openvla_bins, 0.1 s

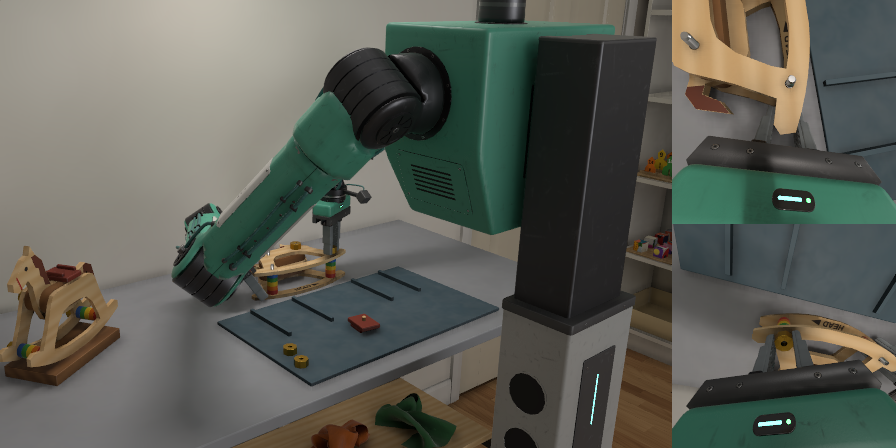R -11 56 1750, -2 95 31, -44 27 -86, 25. L -174 154 1653, 50 73 46, 38 29 -88, 26. Base. Camera 673, 2 -95 -31

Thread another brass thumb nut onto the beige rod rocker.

128 128 128 127 168 141 36 128 128 128 128 128 128 61 128 128 128
